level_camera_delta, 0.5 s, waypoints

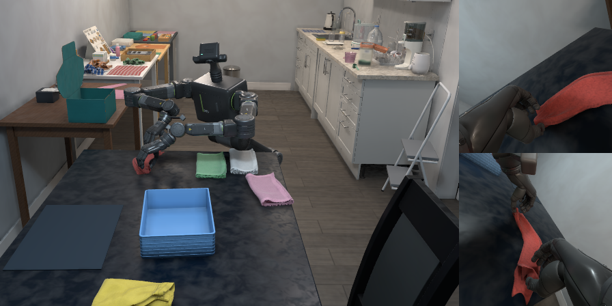R -354 838 2148, -10 99 -14, -59 -17 -79, 32, tips 15 23 124, 21 70 126, 4 71 125, -13 71 121, -28 72 110. L -361 836 1923, -23 97 -8, 92 24 31, 27, tips 15 -26 124, 21 -68 125, 4 -68 125, -12 -69 122, -28 -71 109. Base. Camera 1632, 1 37 93, 100 -2 0

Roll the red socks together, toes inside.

R505479506500500500503t500499500i500501500m500501500r500501500l500502500 L513473505500500500501t500500500i500499500m500499500r500499500l500499500 B500500500
